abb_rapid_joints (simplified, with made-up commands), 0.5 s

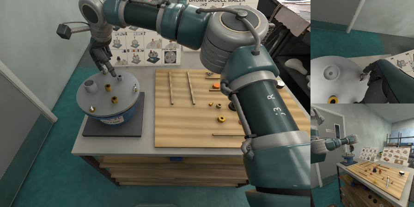R joints 102 0 -94 66 95 -71 21, 566 185 189, -19 -20 -96, 67 69 -28, 62, tips 15 -6 124, 15 99 126, 6 44 74, -10 40 66, -21 39 60. Torso joints 655. Base. Head 0 52. Camera 130 -1 540, 62 0 -79, 0 -100 0
MoveAbsJ [102.1,-0.3,-94.0,66.1,95.1,-71.5,21.1], v10, fine, tool0;
g_MoveTo 61.9;
Set_thumb [15.2,-5.6,124.5];
Set_index [15.2,99.0,125.6];
Set_middle [6.0,43.6,74.2];
Set_ring [-9.8,40.3,65.9];
Set_little [-21.5,38.8,59.6];
Set_torso [655.0];
Set_base [0.0,0.0,0.0];
Set_head [0.0,51.6];

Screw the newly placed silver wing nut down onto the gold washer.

MoveAbsJ [102.1,5.5,-93.6,73.4,94.0,-71.5,22.8], v80, fine, tool0;
g_MoveTo 61.2;
Set_thumb [15.2,-4.6,124.5];
Set_index [15.3,98.4,125.6];
Set_middle [6.0,43.6,74.3];
Set_ring [-9.9,40.3,65.8];
Set_little [-20.9,38.8,59.4];
Set_base [-0.1,0.1,0.1];
